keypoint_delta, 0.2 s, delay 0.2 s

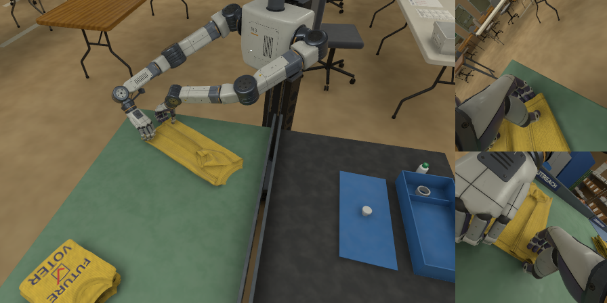R -385 952 1054, 6 100 -4, 79 -7 -61, 30, tips 15 24 124, 21 69 125, 4 69 125, -13 68 122, -27 70 109. L -300 953 1162, 3 100 -3, 79 -4 -61, 30, tips 15 -23 124, 21 -69 125, 4 -68 125, -12 -68 122, -28 -72 110. Camera 1769, 0 71 70, 100 0 0

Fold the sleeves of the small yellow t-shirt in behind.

R504502497507499494489501509t500505500i500493500m500492500r500490500l500492500 L504502496489500510508498495t500494500i500507500m500508500r500508500l500508500
